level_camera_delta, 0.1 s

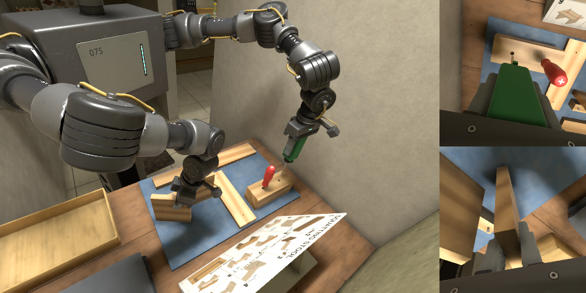R -84 595 363, -34 94 1, 0 0 -100, 18. L 299 466 514, 1 100 0, -86 0 -51, 42. Base. Camera 723, 6 68 73, 100 -9 0

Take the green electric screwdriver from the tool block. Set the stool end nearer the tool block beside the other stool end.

R500500500500500500516 L500499500500500500490 B500500500
